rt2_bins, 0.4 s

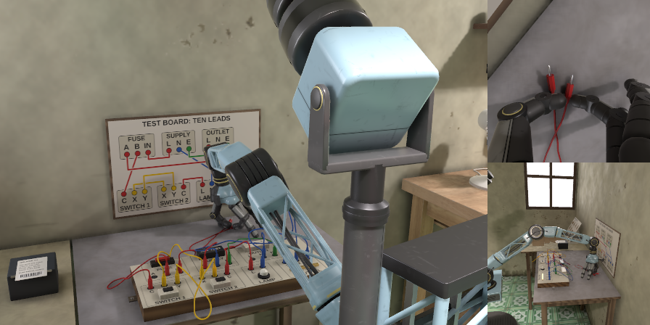R 900 -161 827, -3 -18 -98, -87 -48 12, 5, tips 0 -16 158, 30 105 170, 0 12 160, -30 107 170. Camera -469 645 1519, 82 -51 -27, -53 -85 0

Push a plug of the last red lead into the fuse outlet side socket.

0 128 128 136 128 128 128 255 128 129 128 128 122 131 128 127 128 128 122 132
